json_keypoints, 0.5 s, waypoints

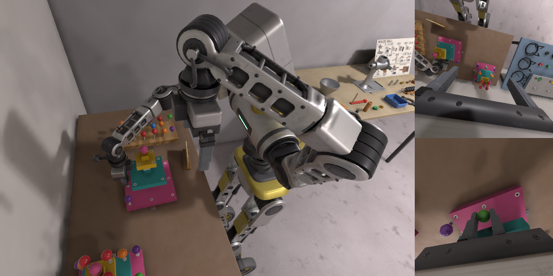R 538 -113 83, -7 2 -100, -15 -99 0, 26. L 345 209 606, 0 0 -100, 0 100 0, 110. Base. Camera 451 530 962, -27 -65 -71, -95 29 9
{"right": {"points": [546.7, -114.8, 202.8, 541.7, -90.0, 83.2, 534.8, -135.9, 83.0]}, "left": {"points": [345.1, 209.4, 725.9, 345.0, 274.2, 605.8, 345.1, 144.2, 606.0]}, "base": [0.0, 0.0, 0.000]}

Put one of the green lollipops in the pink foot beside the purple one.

{"right": {"points": [546.8, -114.9, 201.8, 542.5, -85.1, 82.2, 534.1, -140.8, 81.9]}, "left": {"points": [345.4, 209.2, 725.8, 345.3, 274.0, 605.7, 345.4, 144.0, 606.0]}}
